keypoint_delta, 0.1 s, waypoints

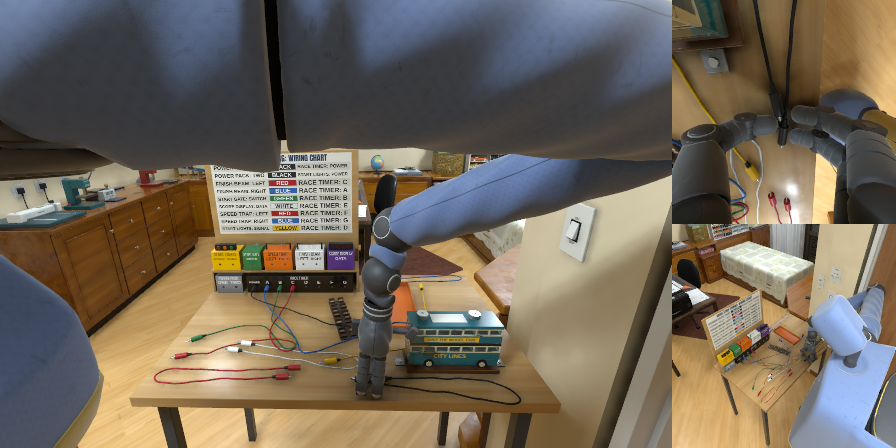R 63 550 547, -7 100 1, -18 0 -98, 14, tips 0 -19 159, 15 17 160, -15 18 160. Base. Camera 556, -1 31 95, 100 2 0

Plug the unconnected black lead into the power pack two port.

R494500501500499496501499505t500500500i500500499m500499499 B500500500
